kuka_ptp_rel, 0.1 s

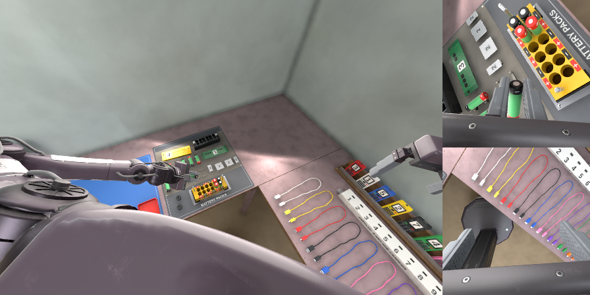R joints -19 130 25 116 -73 33 137, 418 -324 1256, 0 0 -100, 0 -100 0, 110. L joints 24 78 -80 111 -4 -11 6, 387 253 912, 48 -39 -79, -87 -11 -48, 17. Torso joints 907. Base. Head 20 54. Camera 123 25 1608, 54 20 -81, 34 -94 0

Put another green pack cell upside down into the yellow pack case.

L: PTP_REL {A1 -3.19, A2 -0.99, A3 -0.56, A4 -0.37, A5 8.26, A6 1.56, A7 3.27}
L: GRIP(10.3)
